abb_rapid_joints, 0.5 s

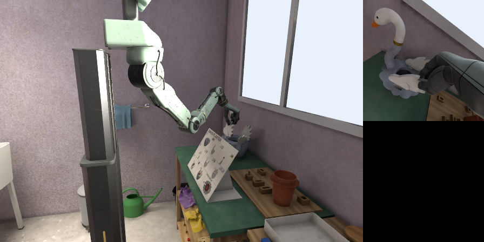R joints -40 42 80 -21 -89 38, 680 426 281, 3 9 -100, 100 -4 3, 3, tips 20 45 148, 31 67 150, 8 67 149, -13 51 68. Torso joints 732. Base. Camera 35 -866 637, 21 95 -24, 98 -22 0
MoveAbsJ [-39.8,42.4,80.2,-21.3,-89.2,37.7], vmax, fine, tool0;
g_MoveTo 3.3;
Set_thumb [19.5,44.9,148.2];
Set_index [30.9,67.1,150.0];
Set_middle [7.7,67.5,149.0];
Set_ring [-13.3,50.7,67.7];
Set_torso [732.0];
Set_base [0.0,0.0,0.0];

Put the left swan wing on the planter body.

MoveAbsJ [-39.7,41.3,81.2,-21.5,-89.3,38.1], vmax, fine, tool0;
g_MoveTo 0.0;
Set_thumb [22.7,72.1,136.8];
Set_index [28.0,53.1,144.4];
Set_middle [7.0,56.0,143.5];
Set_ring [-13.3,50.7,67.6];
